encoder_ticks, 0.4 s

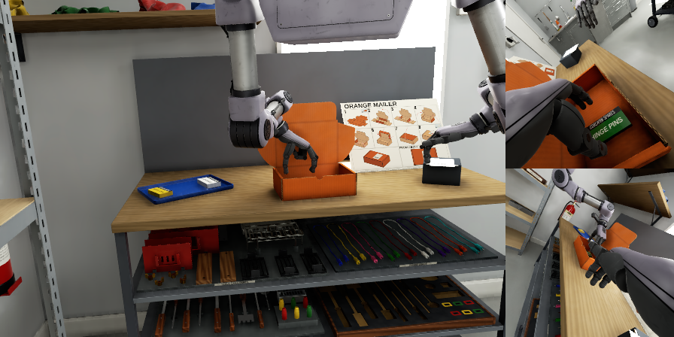R joints 6 24 94 79 -91 -78, 418 -242 927, 2 31 -95, 7 95 31, 0, tips 56 104 74, 23 78 125, 5 73 129, -13 74 121, -40 102 103. L joints 3 1 100 34 -85 -62, 438 182 884, 1 0 -100, -43 90 0, 74, tips 15 -2 124, 25 -91 125, 5 -91 125, -11 -40 66, -27 -38 59. Torso joints 591. Base. Camera -876 -108 1214, 92 32 -23, 32 -95 -4
2116,2323,3121,2948,1010,1155,0,56,104,74,23,78,125,5,73,129,-13,74,121,-40,102,103,2084,2063,3185,2438,1075,1344,74,15,-2,124,25,-91,125,5,-91,125,-11,-40,66,-27,-38,59,591,0,0,2048

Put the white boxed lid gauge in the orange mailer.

2117,2323,3121,2948,1010,1155,0,55,105,74,23,78,125,5,73,129,-13,74,121,-40,103,102,1968,2243,3327,2579,1123,1460,74,15,-2,124,24,-91,125,5,-91,125,-11,-40,66,-27,-38,59,591,0,0,2048
